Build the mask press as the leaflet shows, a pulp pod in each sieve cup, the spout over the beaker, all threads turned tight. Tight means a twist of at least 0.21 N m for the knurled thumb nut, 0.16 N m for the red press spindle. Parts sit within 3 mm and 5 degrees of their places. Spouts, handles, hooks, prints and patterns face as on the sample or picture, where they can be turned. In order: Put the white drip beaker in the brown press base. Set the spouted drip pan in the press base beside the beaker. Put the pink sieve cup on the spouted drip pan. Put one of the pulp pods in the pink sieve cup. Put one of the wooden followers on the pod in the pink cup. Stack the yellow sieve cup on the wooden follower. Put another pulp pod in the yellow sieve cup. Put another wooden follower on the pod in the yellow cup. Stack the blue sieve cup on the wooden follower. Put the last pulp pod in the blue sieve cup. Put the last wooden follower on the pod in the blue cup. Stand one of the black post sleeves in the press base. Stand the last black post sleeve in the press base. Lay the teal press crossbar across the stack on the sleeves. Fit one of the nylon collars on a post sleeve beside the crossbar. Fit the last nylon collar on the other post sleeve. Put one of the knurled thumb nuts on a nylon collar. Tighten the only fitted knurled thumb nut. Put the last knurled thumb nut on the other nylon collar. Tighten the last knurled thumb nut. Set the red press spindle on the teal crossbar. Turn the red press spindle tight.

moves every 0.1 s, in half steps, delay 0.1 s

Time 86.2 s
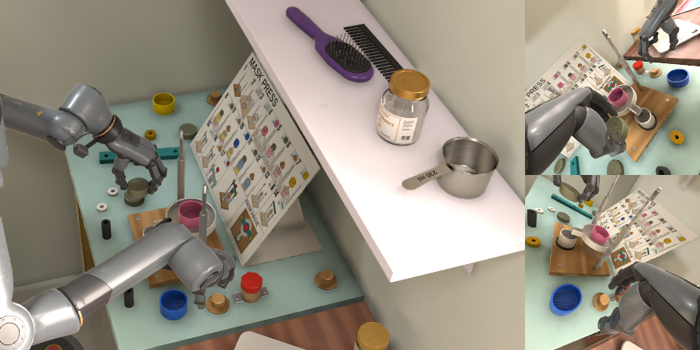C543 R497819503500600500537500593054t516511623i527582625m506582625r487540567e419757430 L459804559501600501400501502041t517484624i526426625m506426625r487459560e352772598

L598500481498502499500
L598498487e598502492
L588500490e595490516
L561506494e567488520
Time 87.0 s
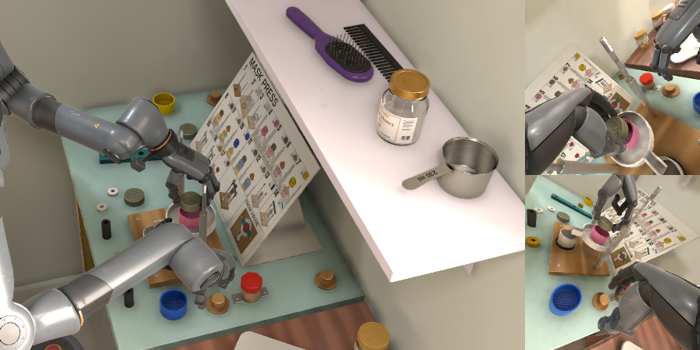C543 R497819503500600500537500593054t516511623i527582625m506582625r487540567e419757430 L485806555501600500400501503041t517484624i526426625m506426625r487459560e381773597

hold
hold
hold
hold
L502504501
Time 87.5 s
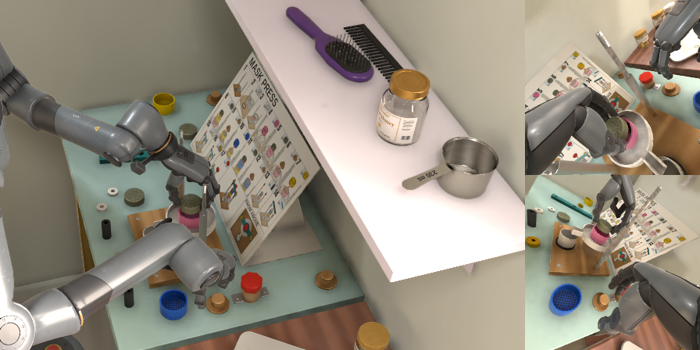C543 R497819503500600500537500593054t516511623i527582625m506582625r487540567e419757430 L485808555501600500400501503041t517484624i526426625m506426625r487459560e381773597

L503510503
L503512503
L502512501
L500510500
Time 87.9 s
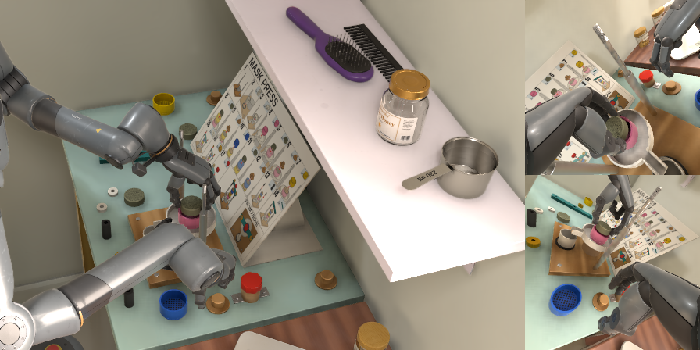C543 R497819503500600500537500593054t516511623i527582625m506582625r487540567e419757430 L486810555501600500400501503041t517484624i526426625m506426625r487459560e381773597

L498508499
L500506500
L500502500
hold
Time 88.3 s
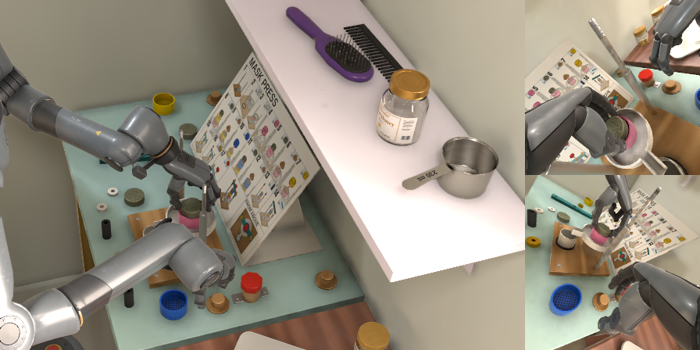C543 R497819503500600500537500593054t516511623i527582625m506582625r487540567e419757430 L486812555501600500400501503041t517484624i526427625m506426624r487459560e381773596

hold
R499486502500498500500t500503500i500497500m500497500 Lt500496500i500501500m500503500
R501476503500494500500t500505500i500495500m500495500 Lt500498500m500501500
R504486506500484500500t500505500m500495500 Lt500501500i500499500m500499500
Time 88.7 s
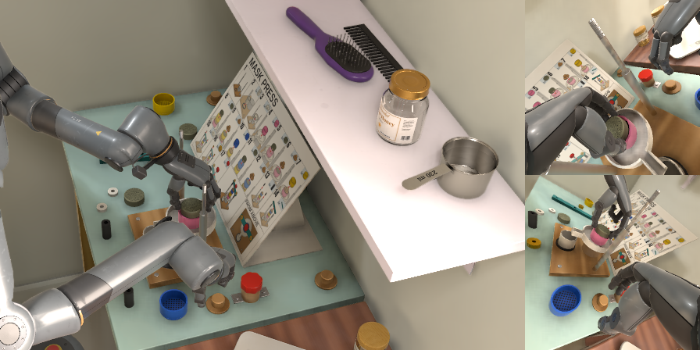C543 R497817503500600500536500593052t517512624i527581625m506580625r487540567e419756429 L486811555501600500400501503042t517484624i526426625m506426624r487459560e381773596

R506504511500472500500t500505500i500495500m500495500 Lt500501500i500498500
R509516514500466500500t500504500i500495500m500496500 Lt500502500i500497500m500498500
R511518515500464500500t500504500 L500498500t500502500i500497500m500497500
R509518514500462500500 L500482500t500505500i501493500m500492500r500500501
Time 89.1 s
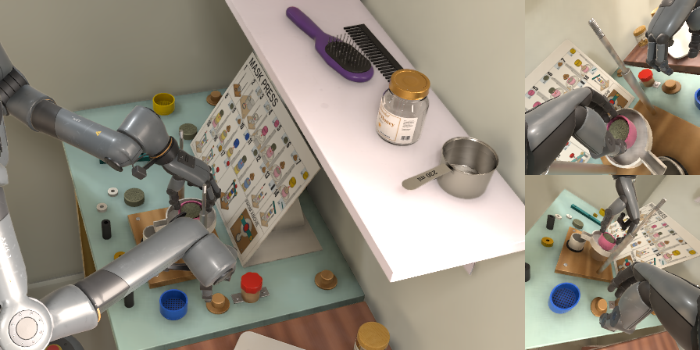C543 R498818506500600500516500599040t517518624i526575625m506574625r487540567e426755430 L486812555501600500400501503045t517486624i526424625m506425624r487459560e381773596

R509518514500462500500t500501500 L500458500t500503500r500501504
R509518514500462500500t500501500 L502428501r500501505
R509518514500462500500 L500408504r500501505
R507518514500466500500 L497404514
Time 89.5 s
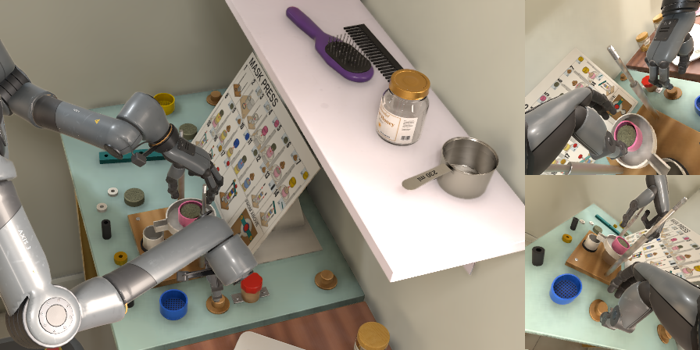C543 R500822509500600500487500599037t517520624i526573625m506574625r487540567e435754435 L486801555501600500400501503055t517489624i527418625m506418624r487460564e382773596

R506520513500470500500 L490410524502502501500r500500502
R505524509500480500500 L481426546
R503528503500490500500 L474444565499504502500e489492539
R499518502 L471466579499504502500
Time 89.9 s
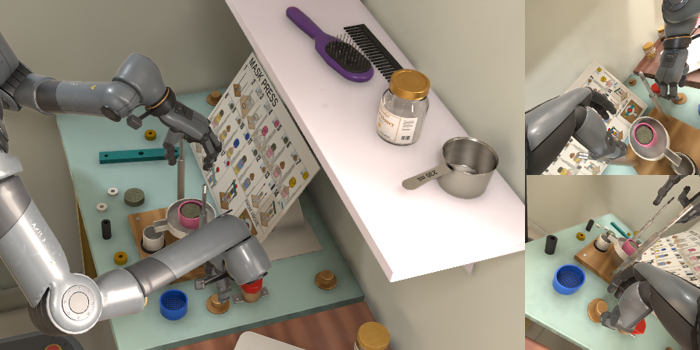C543 R502827511500600501469499595037t517520624i526573625m506574625r487540567e442754442 L483783562501600501400501504055t517489624i527418625m506418624r487460566e385772599

R497506501 L470484587500504500500
L475510585500504500500
L484534578500504500500
L495560567500504500500
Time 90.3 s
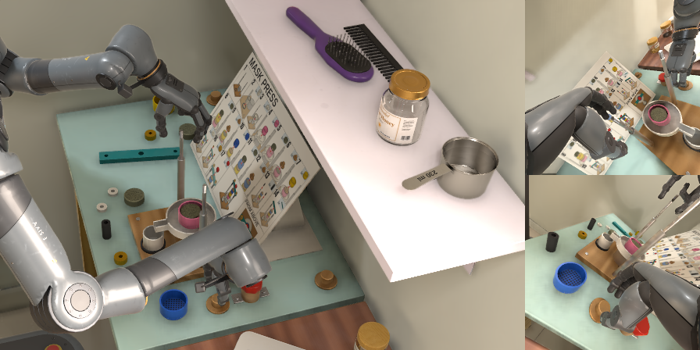C543 R501829511500600501468499595037t517520624i526573625m506574625r487540567e443755443 L478782580501600500400501507055t517489624i527418625m506418624r487460566e376771608

L502580559502504501500
L506592554502504501500
L508596551500504500500
L506596539
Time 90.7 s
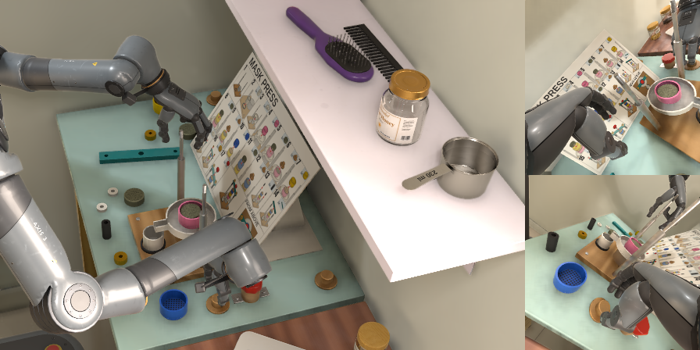C543 R502829511500600501468499595037t517520624i526573625m506574625r487540567e443755443 L478799593501600501401501510055t517489624i527418625m506418624r487460566e368769612

R500500500 L502592527
L500574511
L499550502
L500526500
